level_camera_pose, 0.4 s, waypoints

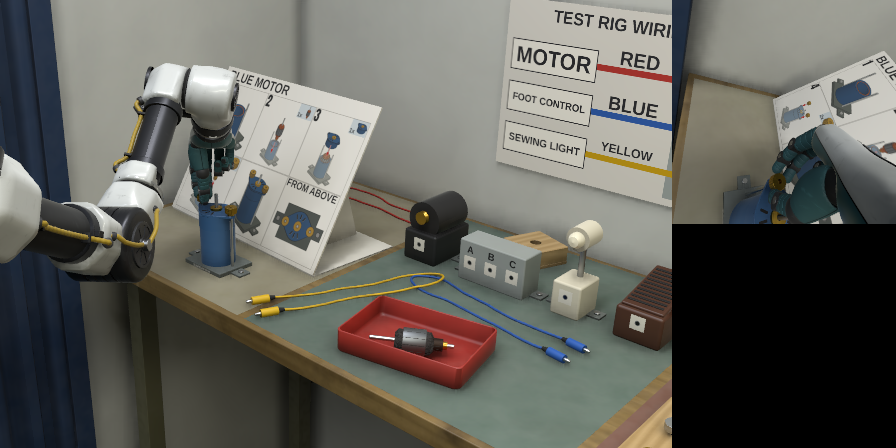R -214 497 1355, 0 100 -1, -20 1 98, 15, tips 15 31 124, 24 62 125, 6 59 126, -10 40 66, -21 39 59. Base. Camera 1477, 1 38 93, 100 -2 0
R447624589500600499480501598015t500500500i500500500m500500500r500500500l500500500 B500500500

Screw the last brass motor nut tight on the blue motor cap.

R446624589500600499569501572000t502516496i499492499m500496497r500500496l501501496
